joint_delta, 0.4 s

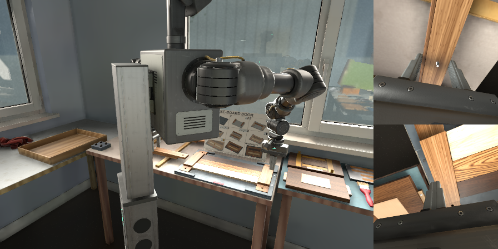R joints 89 -6 -128 75 -53 9 -42, 523 -16 79, 0 1 -100, -59 80 1, 0. L joints 51 98 -132 130 -11 -34 -137, 75 491 44, 0 0 -100, -75 -66 0, 55. Torso joints 816. Base. Camera -207 -756 593, 35 89 -30, 93 -36 0

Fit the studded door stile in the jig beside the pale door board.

R500501500502500499500501 L500515514513482498502490 B500500500
